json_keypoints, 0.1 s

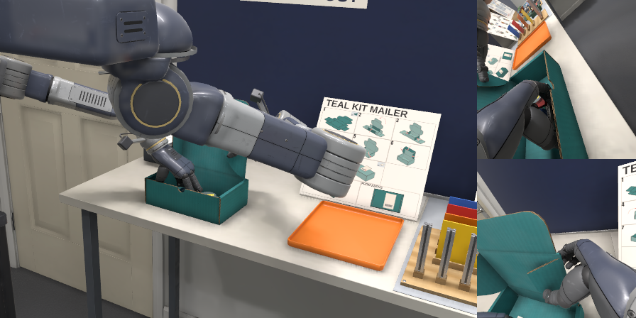R 632 -79 934, 2 80 -60, 100 -3 0, 55, tips 15 13 124, 21 82 126, 4 82 125, -12 83 122, -28 84 109. L 500 24 817, 4 0 -100, -13 99 0, 60, tips 15 -9 124, 24 -84 125, 6 -84 125, -10 -40 66, -21 -39 60. Base. Camera -469 -616 1344, 85 41 -33, 45 -89 5
{"right": {"points": [628.7, -174.9, 1005.6, 594.3, -78.0, 933.5, 668.8, -80.1, 933.7], "thumb": [14.7, 12.6, 124.4], "index": [20.9, 82.1, 125.6], "middle": [4.3, 82.0, 125.2], "ring": [-12.0, 82.8, 121.9], "little": [-27.7, 84.4, 109.4]}, "left": {"points": [495.6, 23.6, 937.4, 495.2, 63.7, 817.3, 505.5, -16.0, 817.6], "thumb": [14.7, -8.6, 124.4], "index": [23.7, -84.0, 125.4], "middle": [6.1, -84.2, 124.8], "ring": [-9.7, -40.2, 66.1], "little": [-21.5, -38.9, 59.7]}, "base": [0.0, 0.0, 0.000]}

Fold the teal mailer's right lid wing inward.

{"right": {"points": [609.2, -189.7, 1004.5, 575.5, -92.7, 932.5, 648.0, -94.7, 932.5], "thumb": [14.2, 14.5, 124.4], "index": [20.9, 82.0, 125.6], "ring": [-12.0, 82.7, 121.9]}, "left": {"points": [495.2, 20.5, 924.4, 494.2, 68.6, 806.1, 505.7, -18.3, 803.2], "thumb": [15.0, -7.7, 124.4], "index": [23.7, -96.8, 125.0], "middle": [6.0, -84.0, 124.8], "ring": [-9.8, -40.3, 66.3], "little": [-21.5, -39.0, 59.6]}}
